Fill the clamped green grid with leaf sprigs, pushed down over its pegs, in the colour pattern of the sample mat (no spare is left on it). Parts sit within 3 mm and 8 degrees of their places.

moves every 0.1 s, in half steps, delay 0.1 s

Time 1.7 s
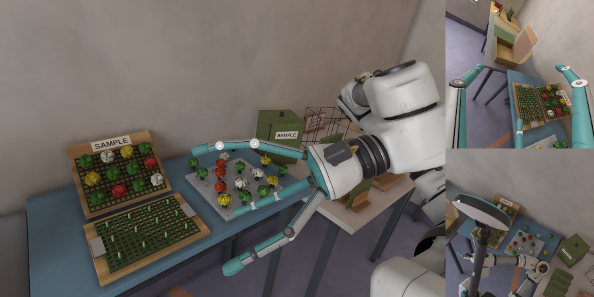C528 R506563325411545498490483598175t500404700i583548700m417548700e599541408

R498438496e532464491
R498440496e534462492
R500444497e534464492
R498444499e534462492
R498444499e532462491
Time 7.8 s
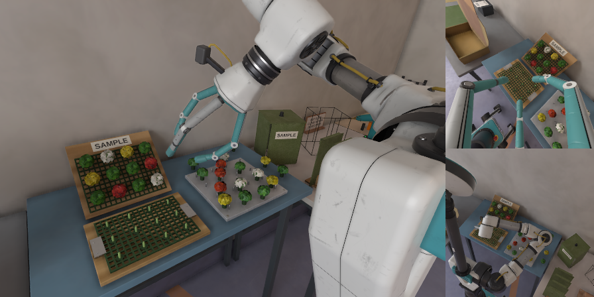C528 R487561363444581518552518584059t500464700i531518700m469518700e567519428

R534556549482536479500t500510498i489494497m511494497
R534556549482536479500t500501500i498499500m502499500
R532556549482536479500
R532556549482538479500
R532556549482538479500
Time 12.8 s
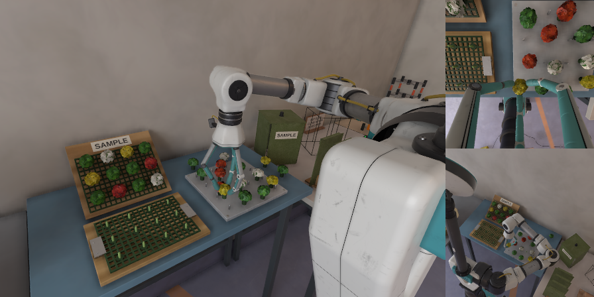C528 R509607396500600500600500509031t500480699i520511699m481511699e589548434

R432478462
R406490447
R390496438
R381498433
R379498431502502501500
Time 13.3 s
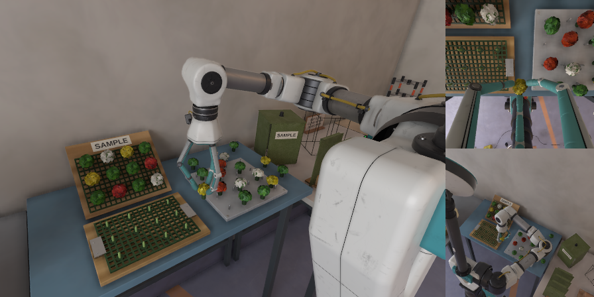C528 R492603387501600500600499509030t500480699i519511699m481511699e570545431

R381498433
R381498433
R381498433
R381498433
R381498433
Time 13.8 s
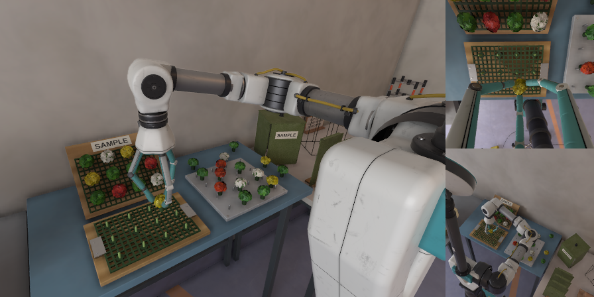C528 R466603373501600500600499508030t500480699i519511699m481511699e543544419

R384502435
R399512443
R419524453
R445534468
R469536481
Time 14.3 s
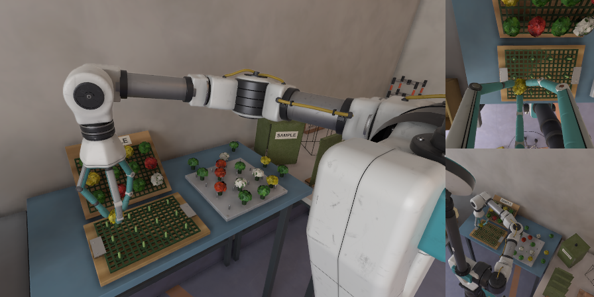C528 R442607361501600500600499508030t500480699i519511699m481511699e521543399

R487528491t500507498i488494496m512495497
R495518496
hold
hold
hold
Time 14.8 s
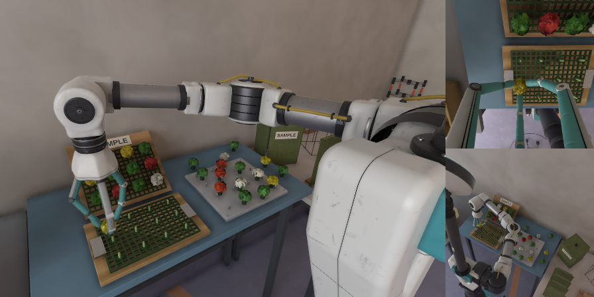C528 R440611360500600500600500508030t500480699i519511699m481512699e520545398

hold
hold
R503498500
Ri488495497m512493496
R504498498
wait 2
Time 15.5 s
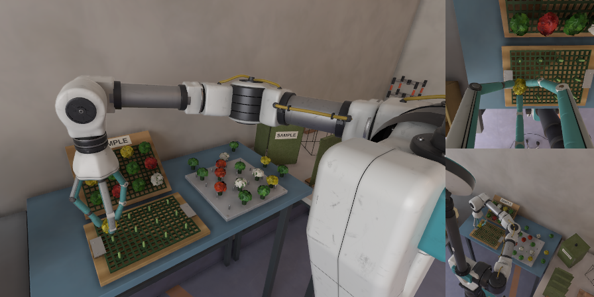C528 R440611360500600500600500508030t500480699i518511699m481511699e521545398

R501498498
hold
R500500500
R499502502
R499506502
R500508500
R501510498
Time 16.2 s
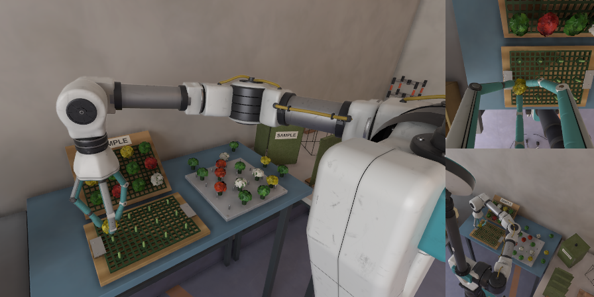C528 R440612360500600500600500508030t500480699i518512699m481511699e521545398

R501508498
R501506498
hold
Ri489494496m513495496
R500500497
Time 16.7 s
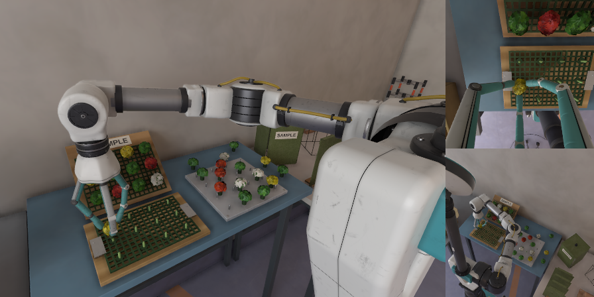C528 R441613361500600500600500508030t500480699i519512699m481511699e521546398

hold
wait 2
R500502497t500509497i485492495m517492495
R500506497t500520493i472485489m529485488
R501512498t500529489i461478481m540478481
R501520498t500528489m540478480
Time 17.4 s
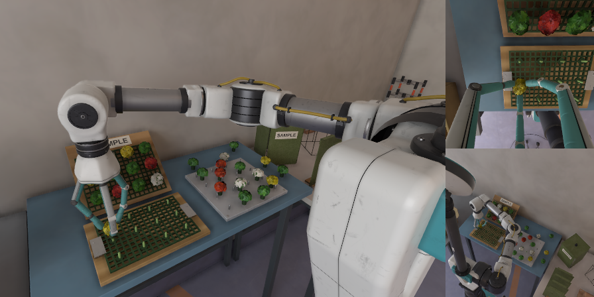C528 R440614360500600500600500508028t500482698i518511698m482512699e521546398

R501526498i461478481m539477481
R501530498m537477481
R500534500
R500538500t500528489i463477482m537476482
R500534500
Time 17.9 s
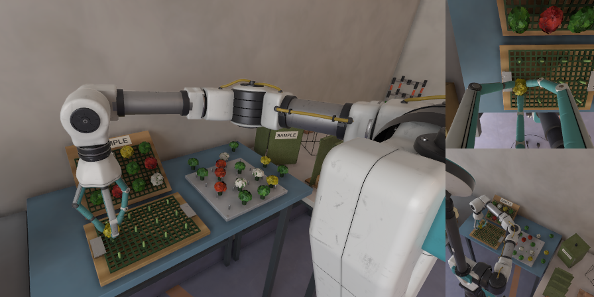C528 R441617360500600500600500508027t500482697i518510698m483512698e521548398

R501528498
hold
R500526500
hold
hold
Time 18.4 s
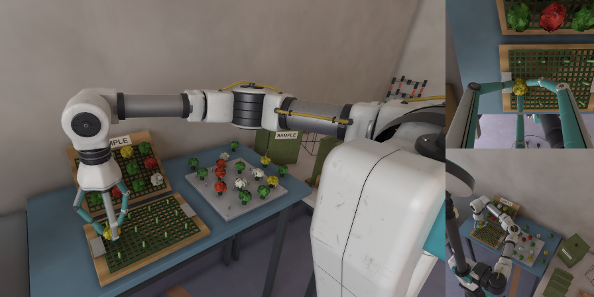C528 R441618360499600500600501508029t500481697i520510698m483512698e521548398

R502518501
R502510501
R502504501
R503498500t500524492i469483488m529482488
R503498500t500508498i489494497m511493497
R501496498t500500499i500499500m501500500
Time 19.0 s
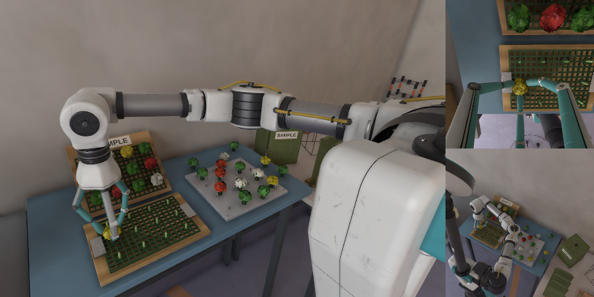C528 R441617360500600500600500508031t500480698i520511699m482512698e521548398

Rt500499500i500500499m500500499
R503496500i501500499m499501499
Rt500499500i501500500
R503492500t500498499i502501500m499501500
R503486497m499501500
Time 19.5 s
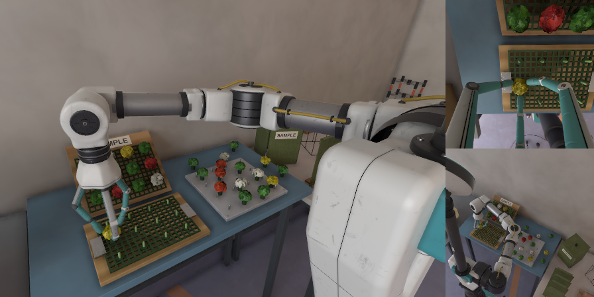C528 R441617360500600500600500508038t500475698i523512699m479514698e521547399

R503476497i501501500
R503466497m499500500
R501456498t500495502i503503501m495502501
R506456508t500494502i504503501m494502501
R516462522500502500500t500495502
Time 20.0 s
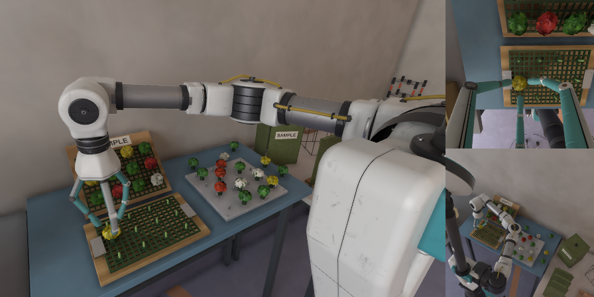C528 R441609361500600500600500508047t500471699i526515699m475516699e521544399

R534478546500504500500t500497501
R550490570500506500500
R564496591500508500500t500499500
R572498600500508500500
R576498604498508499500
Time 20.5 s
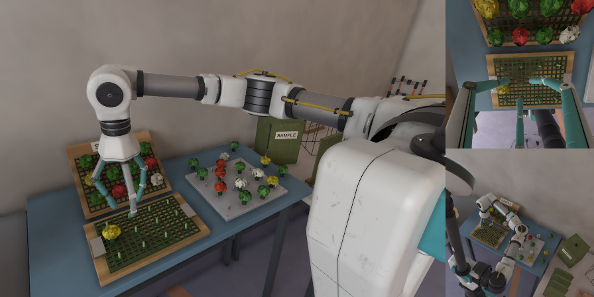C528 R450607374500600500600500504051t500468700i528516700m473516699e530543408

R576498604498506499500
R576498604498506499500
R575498606500508500500
R575500606501508498500
R575500606501508498500
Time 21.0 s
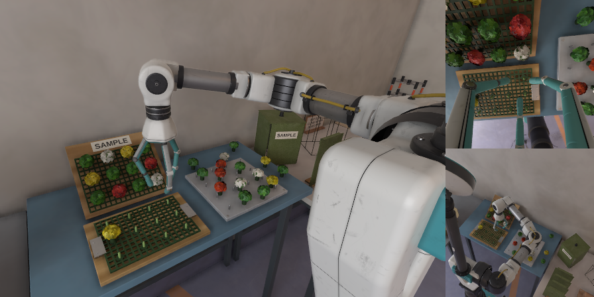C528 R468607400499600500600501498051t500467700i528516700m473516699e554543425

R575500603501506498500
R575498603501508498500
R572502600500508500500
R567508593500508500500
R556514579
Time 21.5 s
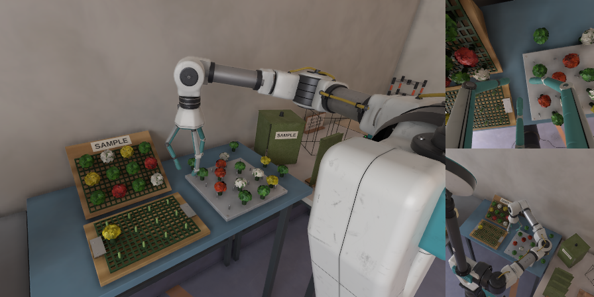C528 R483607420499600500600501493051t500467700i528516700m473516699e570543431

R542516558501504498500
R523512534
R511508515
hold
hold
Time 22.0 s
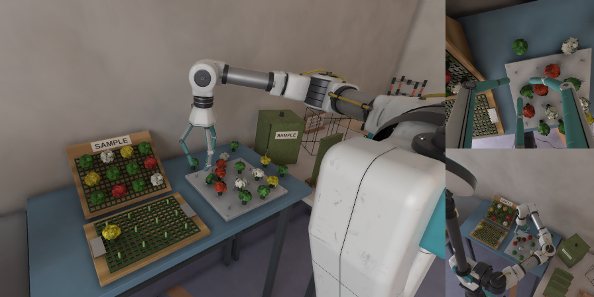C528 R490610431500600500600500491051t500467700i528516700m473516699e579545433

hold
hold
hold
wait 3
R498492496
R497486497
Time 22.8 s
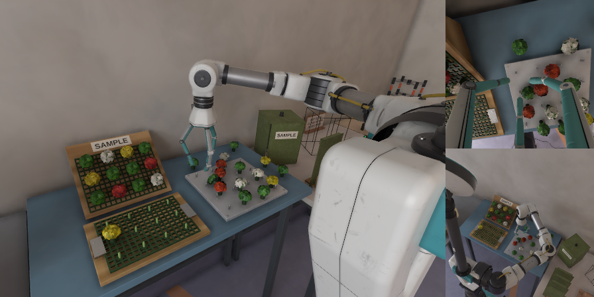C528 R491610431500600500600500491051t500467700i528516700m473516699e579545433

R497480497
R497480500500504500500
R492482512500510500500
R486488528500520500500
R476494548500530500500
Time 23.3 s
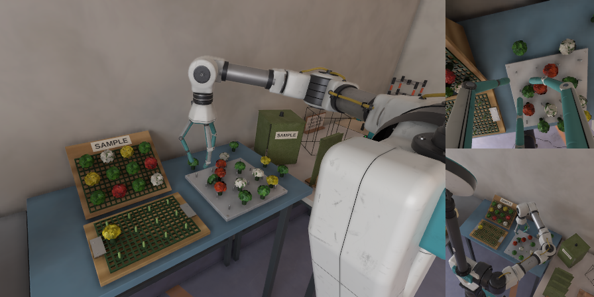C528 R490607431500600500599500489051t500467700i528516700m473516699e578543433

R469498563500538500500
R464502572500542500500
R464506572502544501500
R468512560503538500500
R476516545503530500500
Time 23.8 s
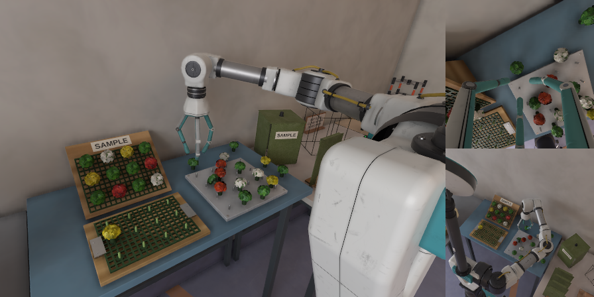C528 R483608446500600499591500459051t500467700i528516700m473516699e569543431

R485514526503518500500
R492508512502510501500
hold
hold
hold
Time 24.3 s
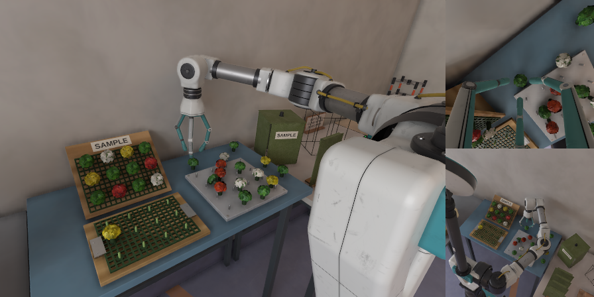C528 R480610452500600500586500449051t500467700i528516700m473516699e567543430

R500508497
R500516500
R502528501
R500532503
R500536500
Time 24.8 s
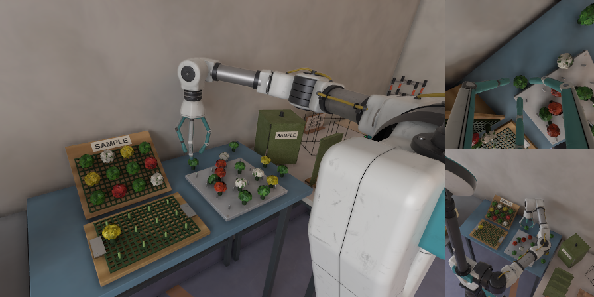C528 R480613452500600500586500449051t500467700i528516700m473516699e567544430

R500534500t500503500i497499500m502499500
R500526497t500505500i495498500m503497500
R500518497t500505500i495498500m503497500
Rt500505500i496497500m503498500
Rt500505500i496497500m504498500
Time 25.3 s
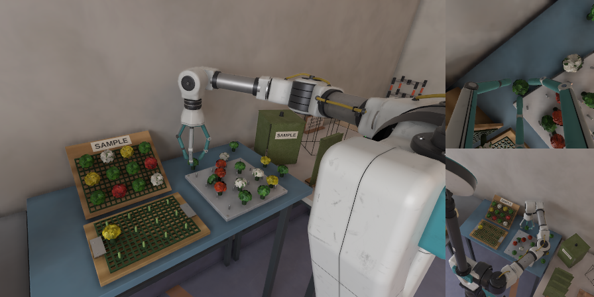C528 R480620453500600500586500449042t500473700i523514700m476514699e567548429

Rt500505500i496497500
Rt500505500i495498500m504498500
Rt500501500i499500500m500501500
R500496497t500504499i494497498m505497499
R500486497t500508497i489493496m511494497
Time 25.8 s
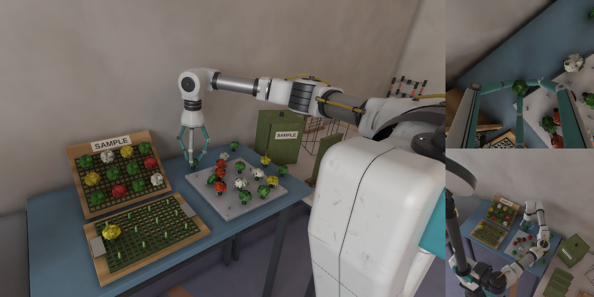C528 R480620453500600500586500449035t500478700i520512700m477513700e567548429

R500472497t500510497i487492495m513492496
R500450497t500509497m513493496
R500436497
R500428494
R500430484
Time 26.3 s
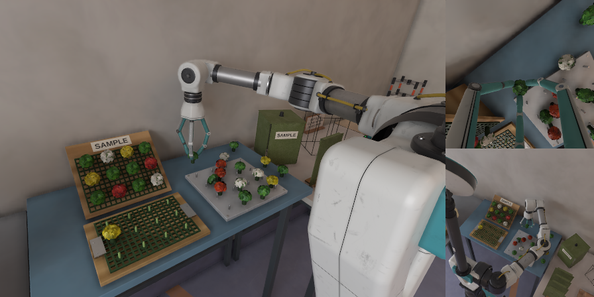C528 R480612453500600500586500449031t500480699i519510699m479512699e567545430

R503444457
R504462426
R502480395t500507498i488495496
R498490375
R490496363
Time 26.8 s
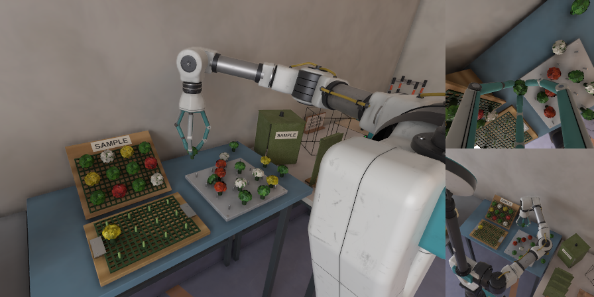C528 R481603437499600501586501449030t500480698i518510698m480512699e569541431

R480498362
R468498363
R459498368
R448498372
R438498379498500499500i490494497m511493496
